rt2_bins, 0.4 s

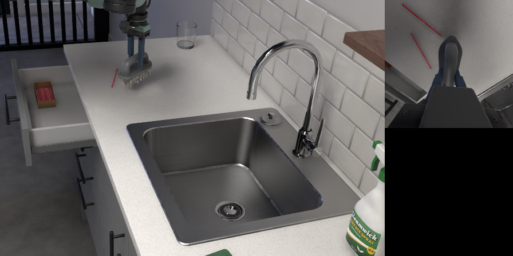R 410 81 1010, 0 0 -100, 67 -74 0, 25. Camera -10 -1503 1764, 32 79 -52, 94 -33 7

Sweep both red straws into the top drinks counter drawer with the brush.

0 156 165 127 128 128 184 255
